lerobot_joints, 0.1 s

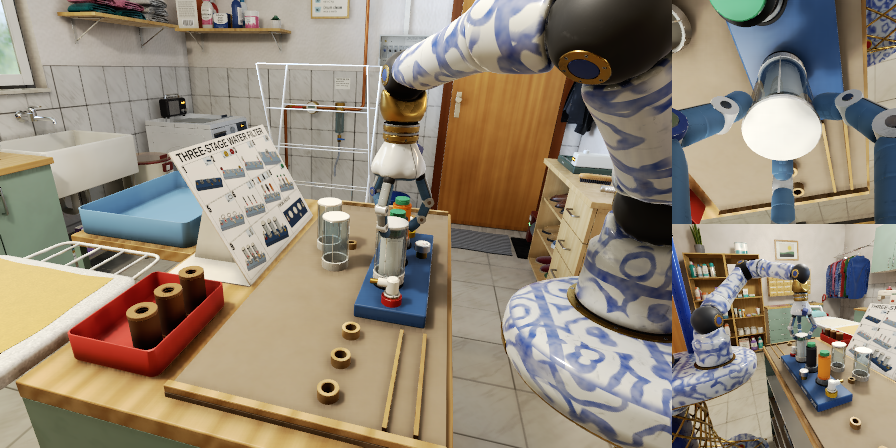R joints -58 53 -95 118 54 77 166, 430 -50 161, 0 -1 -100, -72 69 0, 51, tips 0 -34 146, 27 16 146, -31 17 146. Torso joints 557. Base. Camera 349 614 422, 26 -89 -37, -96 -28 2
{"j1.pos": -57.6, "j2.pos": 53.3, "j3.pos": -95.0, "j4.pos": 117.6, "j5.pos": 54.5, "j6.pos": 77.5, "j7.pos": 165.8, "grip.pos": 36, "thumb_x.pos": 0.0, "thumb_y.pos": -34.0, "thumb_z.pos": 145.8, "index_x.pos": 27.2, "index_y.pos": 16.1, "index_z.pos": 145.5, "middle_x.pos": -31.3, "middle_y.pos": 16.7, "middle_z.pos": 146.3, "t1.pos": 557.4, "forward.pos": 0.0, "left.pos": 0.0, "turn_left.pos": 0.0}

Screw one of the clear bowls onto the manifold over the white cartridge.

{"j1.pos": -57.7, "j2.pos": 53.2, "j3.pos": -95.3, "j4.pos": 117.5, "j5.pos": 54.3, "j6.pos": 77.6, "j7.pos": 165.9, "grip.pos": 36, "thumb_x.pos": 0.0, "thumb_y.pos": -34.9, "thumb_z.pos": 145.8, "index_x.pos": 28.2, "index_y.pos": 16.0, "index_z.pos": 145.5, "middle_x.pos": -32.3, "middle_y.pos": 16.7, "middle_z.pos": 146.2, "t1.pos": 557.7, "forward.pos": 0.0, "left.pos": -0.2, "turn_left.pos": 0.0}
